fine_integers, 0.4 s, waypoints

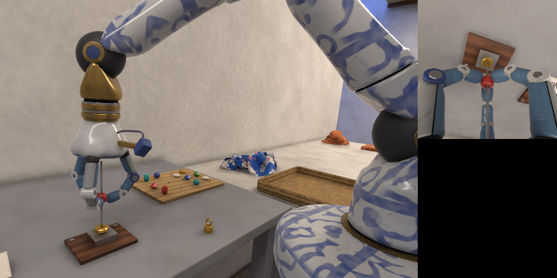R 374 390 75, 0 1 -100, 0 100 1, 15, tips 0 -16 132, 14 7 132, -13 7 131. Base. Camera -72 486 272, 80 -58 -16, -57 -82 7
37413,39049,7505,-71,-31403,-175,1483,0,-1623,13162,1387,689,13221,-1267,710,13149,0,0,0

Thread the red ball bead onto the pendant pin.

37411,39052,7523,-72,-31403,-179,1817,0,-1877,13202,1518,834,13248,-1378,802,13154,11,-12,0
